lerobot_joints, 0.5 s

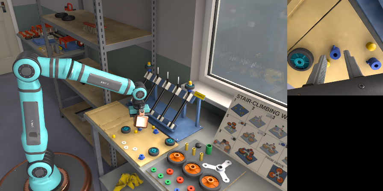R joints -56 2 114 0 64 93, 389 477 46, 0 0 -100, 61 79 0, 36. Base. Camera 1237 -387 924, -60 63 -49, 74 68 -2
{"j1.pos": -55.5, "j2.pos": 1.8, "j3.pos": 114.3, "j4.pos": -0.1, "j5.pos": 63.7, "j6.pos": 92.9, "grip.pos": 33, "forward.pos": 0.0, "left.pos": 0.0, "turn_left.pos": 0.0}

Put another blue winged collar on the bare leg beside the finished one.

{"j1.pos": -55.5, "j2.pos": 2.5, "j3.pos": 115.6, "j4.pos": -0.1, "j5.pos": 61.7, "j6.pos": 93.3, "grip.pos": 33, "forward.pos": 0.0, "left.pos": 0.0, "turn_left.pos": 0.0}
